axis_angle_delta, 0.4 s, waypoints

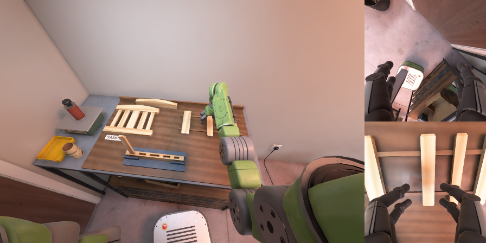R 604 -266 84, 5 -1 -100, -26 -97 0, 61, tips 19 -39 146, 18 38 146, -18 39 146, -18 -39 147. L 27 645 160, 0 0 -100, 92 39 -1, 126, tips 18 74 147, 18 -74 147, -18 -74 147, -18 74 147. Base. Camera 108 -11 749, 62 -10 -78, -15 -99 0

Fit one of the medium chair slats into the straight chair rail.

right position: 0.2 -1.0 -1.2; rotation: 0.25 0.97 -0.01 2.8; gripper: 6.2; thumb: 0.0 0.0 0.0; index: 0.0 0.0 0.0; middle: 0.0 0.0 0.0; ring: 0.0 0.0 0.0
left position: -0.1 0.0 0.0
base: -0.1 0.1 0.0
